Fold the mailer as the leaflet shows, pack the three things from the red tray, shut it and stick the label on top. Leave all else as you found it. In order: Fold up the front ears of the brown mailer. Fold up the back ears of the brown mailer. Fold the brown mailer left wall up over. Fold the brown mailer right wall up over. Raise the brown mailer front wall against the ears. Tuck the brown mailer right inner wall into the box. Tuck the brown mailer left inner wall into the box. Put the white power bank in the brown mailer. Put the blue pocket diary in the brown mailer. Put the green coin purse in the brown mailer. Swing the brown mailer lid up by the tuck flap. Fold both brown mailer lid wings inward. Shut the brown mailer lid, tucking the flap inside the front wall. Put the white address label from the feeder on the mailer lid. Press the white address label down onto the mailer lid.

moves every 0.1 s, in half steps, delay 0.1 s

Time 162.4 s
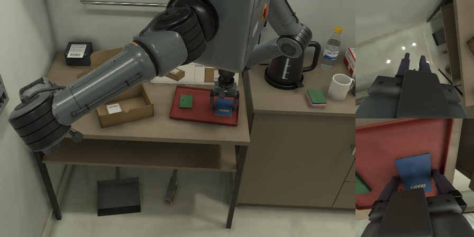C543 R557795591501600500600499491093e603678548 L403738472476596515552500586028e436635397

hold
R500500500500500500493
hold
R500500500500500500493
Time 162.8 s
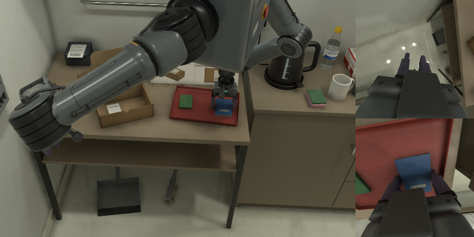C543 R557795591501600500600499491081e603678548 L403738472476596515552500586028e436635397

hold
R500500500500500500493
hold
hold
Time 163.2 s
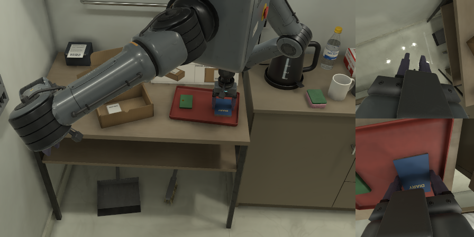C543 R557795591501600500600499491074e603678548 L403738472476596515552500586028e436635397

hold
R500464500
R500428500
R496416500
R485420500500498500500
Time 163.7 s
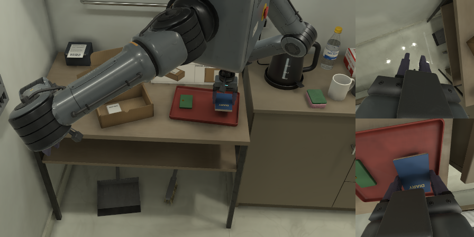C543 R557785591501600500600499491074e606675545 L403738472476596515552500586028e436635397

R457436502500492500500
R430454501500488500500e478522510
R409474504500486500500e463538524
R401490504500484500500e450546530
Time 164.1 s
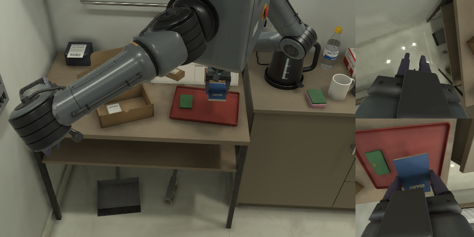C543 R546772591501600500600499498074e605676542 L403738472476596515552500586028e436635397

R398500503500482500500e443548533
R398502503500482500500e438546533
R401500504500482500500e434542533
R401500504500482500500e431538532
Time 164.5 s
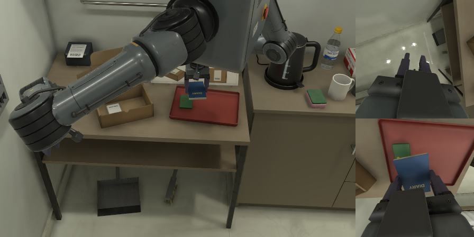C543 R523772592501600500599499511074e593686549 L403738472476596515552500586028e436635397

R401500504500484500500e427534533
R401498504498484501500e426530534
R401498504498484501500e424526535
R400500502500484500500e423522533
